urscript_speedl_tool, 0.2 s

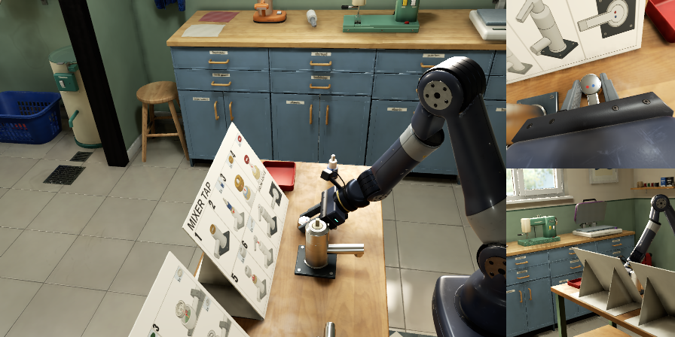R 92 828 908, -76 63 13, 16 0 99, 37. Camera 1649, -3 58 82, 100 6 0

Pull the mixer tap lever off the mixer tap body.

speedl(in_tool([0.008, 0.000, -0.005, -0.02, 0.03, 0.00]), a=5)
rq_move(139)
